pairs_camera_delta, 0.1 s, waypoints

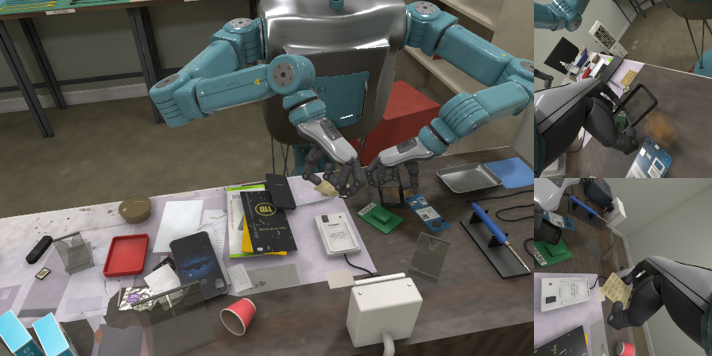R 113 26 736, -10 89 45, 77 35 -53, 24, tips 17 20 107, 17 74 107, 6 44 66. L 279 23 911, 0 81 58, 100 5 -6, 32, tips 16 -15 112, 16 -78 112, 6 -45 63. Base. Camera 646, -5 -77 -63

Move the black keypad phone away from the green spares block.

R: position x=+1 y=+1 z=+0 rotation rx=-0.5 ry=-0.4 rz=-0.1 grip=-15 thumb thumb_x=-1 thumb_y=+2 thumb_z=-1 index index_x=+0 index_y=-3 index_z=-1 middle middle_x=+0 middle_y=+0 middle_z=+0 | L: position x=+2 y=-8 z=+14 rotation rx=+0.0 ry=+7.5 rz=+5.9 grip=-15 thumb thumb_x=-1 thumb_y=-3 thumb_z=+0 index index_x=+0 index_y=+3 index_z=-1 middle middle_x=+0 middle_y=+0 middle_z=+0 | base forward=+0 left=+0 turn_left=+0.0
